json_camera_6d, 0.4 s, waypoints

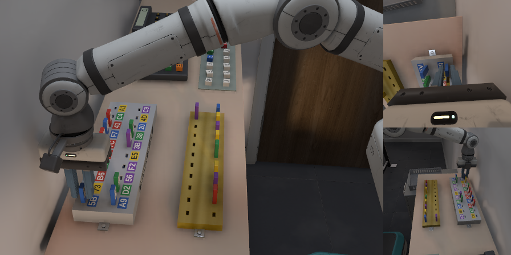R -199 115 835, -3 79 62, -100 -6 4, 16. Camera 636, 3 -79 -62
{"arm": {"position": [-0.199, 0.115, 0.835], "rotation": [-0.069, 0.612, -0.787, -0.997, -0.063, 0.038], "gripper": 0.016}}

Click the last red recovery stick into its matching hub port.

{"arm": {"position": [-0.198, 0.101, 0.825], "rotation": [-0.069, 0.612, -0.788, -0.997, -0.063, 0.038], "gripper": 0.023}}
